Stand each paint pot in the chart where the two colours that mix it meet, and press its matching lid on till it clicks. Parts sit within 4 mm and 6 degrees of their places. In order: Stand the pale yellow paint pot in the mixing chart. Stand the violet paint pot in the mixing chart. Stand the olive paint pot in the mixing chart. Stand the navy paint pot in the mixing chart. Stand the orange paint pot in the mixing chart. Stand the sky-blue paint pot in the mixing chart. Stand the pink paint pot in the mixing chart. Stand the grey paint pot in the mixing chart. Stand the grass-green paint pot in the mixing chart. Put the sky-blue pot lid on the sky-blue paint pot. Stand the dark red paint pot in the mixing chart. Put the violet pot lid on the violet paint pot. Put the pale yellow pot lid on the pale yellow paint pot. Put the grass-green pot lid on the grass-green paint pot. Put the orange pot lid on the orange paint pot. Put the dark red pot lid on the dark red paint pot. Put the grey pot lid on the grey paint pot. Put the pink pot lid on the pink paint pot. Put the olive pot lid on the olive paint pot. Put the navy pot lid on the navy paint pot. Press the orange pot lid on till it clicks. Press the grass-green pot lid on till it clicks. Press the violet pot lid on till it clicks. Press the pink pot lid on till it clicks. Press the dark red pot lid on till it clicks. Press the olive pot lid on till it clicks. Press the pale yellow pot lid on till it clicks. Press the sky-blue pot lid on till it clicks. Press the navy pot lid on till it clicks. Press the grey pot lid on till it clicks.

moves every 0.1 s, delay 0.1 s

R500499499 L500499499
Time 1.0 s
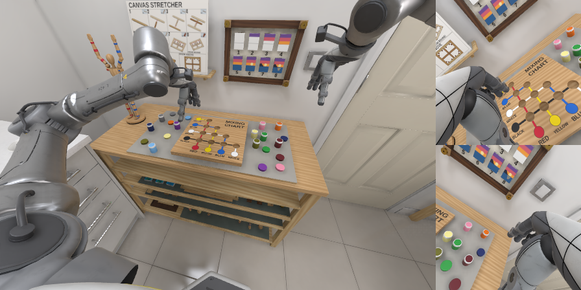C542 R579554369500600500531500595104t509490633i525612635m507613635r489613631e627529282 L474573376500600500469500405104t509510633i525388635m506387635r489387631e388561333

Le498493499
Le491477494
Le490466491
Le490465490
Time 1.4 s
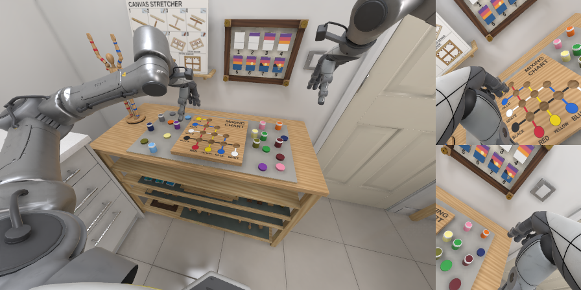C543 R579553369500600500531500595104t509490633i525612635m507613635r489613631e627529282 L474573377500600500469500405104t509510633i525388635m506387635r489387631e386556332

Le494468491
Le495474492
hold
hold
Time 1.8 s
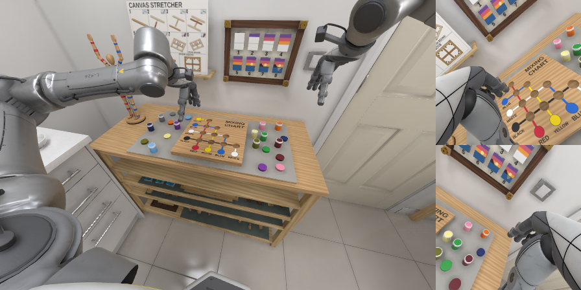C542 R579554369500600500531500595104t509490633i525612635m507613635r489613631e627529282 L474573377500600500469500405104t509510633i525388635m506387635r489387631e382543328

hold
B501502501
B506510503
L500499499 B513523507
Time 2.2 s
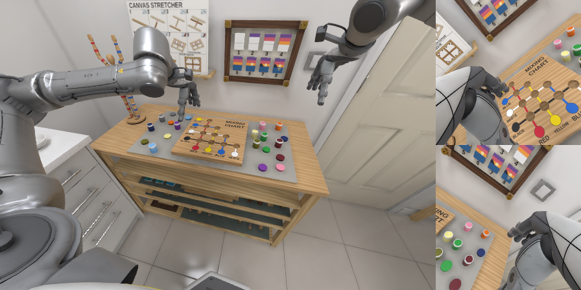C542 R579554369500600500531500595104t509490633i525612635m507613635r489613631e627529282 L474573377500600500469500405104t509510633i525388635m506387635r489387631e382542327

B521536511
B526546514
B528551515
B527550515
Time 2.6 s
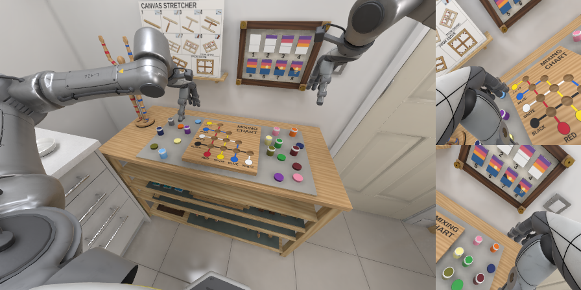C542 R579554370500600500531500595104t509490633i525612635m507613635r489613631e629529280 L474574377500600500469500405104t509510633i525388635m506387635r489387631e384542326

B524544514
B520534511
B513522507
B505509503
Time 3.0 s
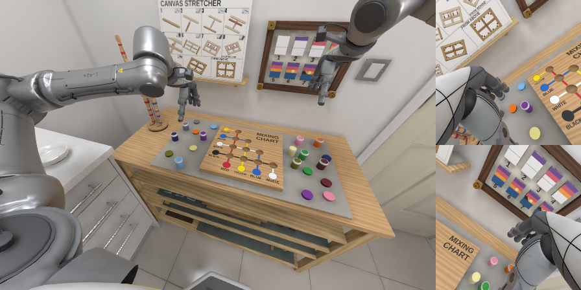C543 R580554368500600500531500595104t509490633i525612635m507613635r489613631e630529280 L475573376500600500469500405104t509510633i525388635m506387635r489387631e384542325

R504499496
hold
hold
hold
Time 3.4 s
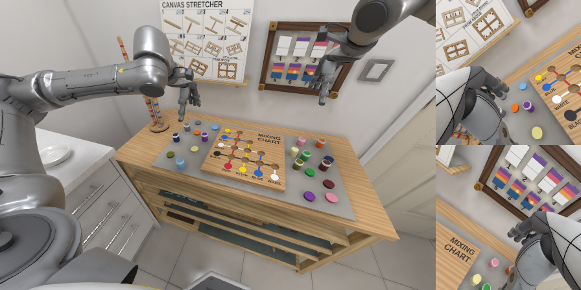C542 R580553369500600500531500595104t509490633i525612635m507613635r489613631e627529283 L474573376500600500469500405104t509510633i525388635m506387635r489387631e382542328

hold
hold
hold
hold
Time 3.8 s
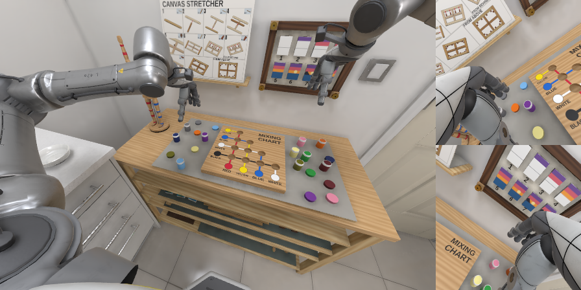C543 R579554369500600500531500595104t509490633i525612635m507613635r489613631e627529282 L474573376500600500469500405104t509510633i525388635m506387635r489387631e382542327

hold
Lr499511501
Lr499545493
Li501500500r500563468
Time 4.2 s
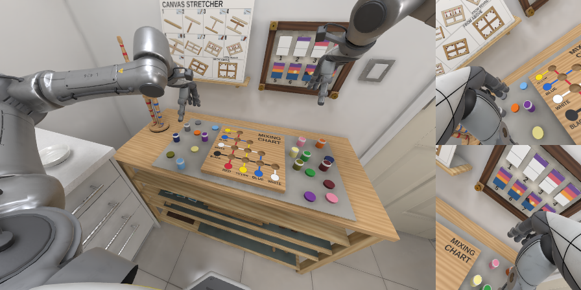C542 R579554369500600500531500595104t509490633i525612635m507613635r489613631e627529282 L474573377500600500469500405104t509510633i525388635m506387635r488395632e382542327

Lr501551444
Lr502522451
Lr501504475
Lr500500492
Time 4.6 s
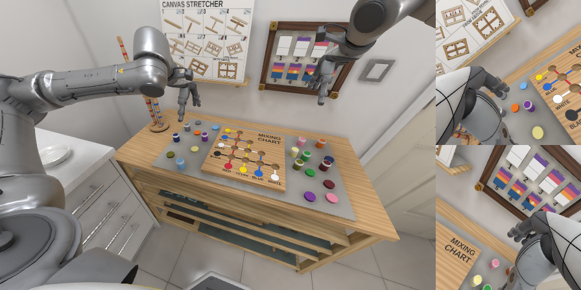C542 R579554369500600500531500595104t509490633i525612635m507613635r489613631e627529282 L474573377500600500469500405104t509510633i526388635m506387635r489457575e382542327

Lr500500498
hold
Rr499489501
Rr499455493
Ri501500500r500437468
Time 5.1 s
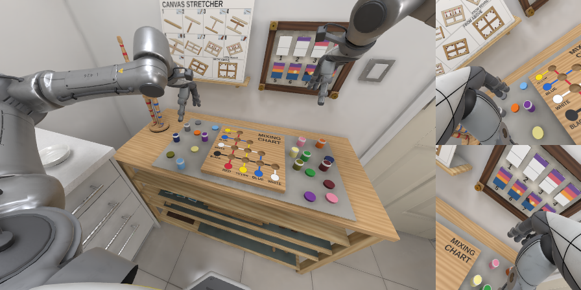C542 R579554369500600500531500595104t509490633i525612635m507613635r488610632e627529282 L474573377500600500469500405104t509510633i526388635m506387635r489457572e382542327

Rr501449444
Rr502478451
hold
Rr500500492
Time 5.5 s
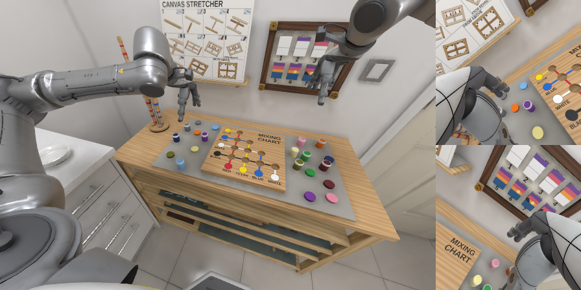C542 R579554369500600500531500595104t509490633i526612635m507613635r489543579e627529282 L474573377500600500469500405104t509510633i526388635m506387635r489457572e382542327

Rt500502501i500499500r500500498 Lt500498501i500501500
R502505500500499500500t501506501i500496501m500496500 L501504503500502500500t501494501i500504501m500504500
R504515501500497500500t501509501i500493500m500493500 L503511510500504500500t501491501i500507501m500507500
R507526503501495500500t502510500i500491500m500490500 L506519518501506500500t502490500i500510500m500510500
